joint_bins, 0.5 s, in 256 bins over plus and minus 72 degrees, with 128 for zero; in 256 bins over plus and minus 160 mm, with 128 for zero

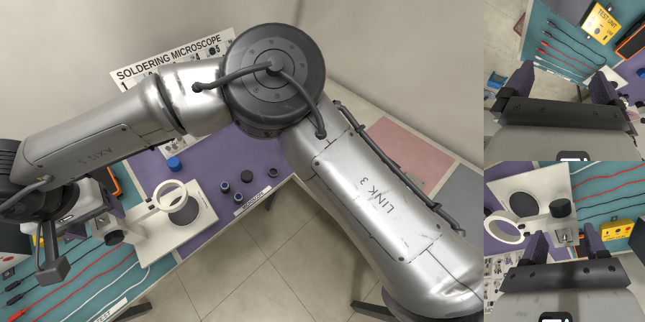R joints 113 -11 -103 80 -65 77 -103, 428 186 201, 0 0 -100, -15 99 0, 62. L joints 104 73 -86 101 97 -106 63, 460 459 254, 0 0 -100, 56 -83 0, 94. Torso joints 223. Base. Camera 222 -28 575, 48 -22 -85, -42 -91 0

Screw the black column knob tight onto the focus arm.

134 147 129 145 130 130 124 160 128 128 128 128 128 128 128 255 128 128 128 128
